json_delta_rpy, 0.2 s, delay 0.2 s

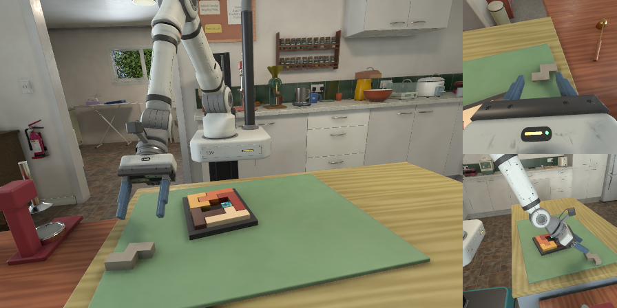R 673 -142 83, 76 -1 -65, -1 -100 1, 66. Camera 1074 40 312, -96 1 -29, 2 100 -5

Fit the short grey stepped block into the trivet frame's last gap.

{"arm": {"position": {"x": 13.6, "y": -0.3, "z": -15.9}, "rotation": {"roll": 0.5, "pitch": 0.0, "yaw": 0.0}}}
